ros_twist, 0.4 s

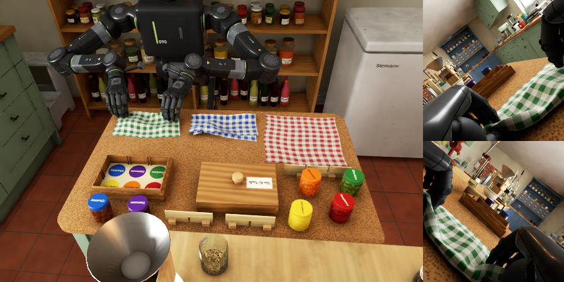R 532 -103 885, 48 15 -87, 82 27 50, 14, tips 15 33 124, 21 62 125, 4 64 125, -12 62 122, -27 63 109. L 543 63 884, 48 -16 -87, -82 27 -50, 1, tips 16 -43 121, 20 -58 124, 4 -60 124, -13 -59 122, -28 -61 109. Base. Camera 1470 339 1590, -75 -10 -66, -10 99 -3

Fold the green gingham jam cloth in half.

right_twist: {linear: {x: 0.002, y: 0.000, z: 0.000}, angular: {x: 0.00, y: 0.00, z: 0.00}}
right_gripper: {position: 0.011}
right_thumb: {thumb_x: 0.000, thumb_y: 0.007, thumb_z: -0.001}
right_index: {index_x: 0.000, index_y: -0.003, index_z: 0.000}
right_middle: {middle_x: 0.000, middle_y: -0.005, middle_z: 0.000}
right_ring: {ring_x: 0.000, ring_y: -0.004, ring_z: 0.000}
right_little: {little_x: 0.000, little_y: -0.004, little_z: 0.000}
left_twist: {linear: {x: 0.001, y: 0.001, z: -0.003}, angular: {x: 0.00, y: 0.00, z: 0.00}}
left_gripper: {position: 0.000}
left_thumb: {thumb_x: 0.000, thumb_y: -0.001, thumb_z: 0.001}
left_index: {index_x: 0.001, index_y: 0.000, index_z: 0.002}
left_middle: {middle_x: 0.000, middle_y: 0.001, middle_z: 0.003}
left_ring: {ring_x: 0.000, ring_y: 0.009, ring_z: 0.000}
left_little: {little_x: 0.000, little_y: 0.007, little_z: 0.000}
cmd_vel: {linear: {x: 0.000, y: 0.000}, angular: {z: 0.000}}
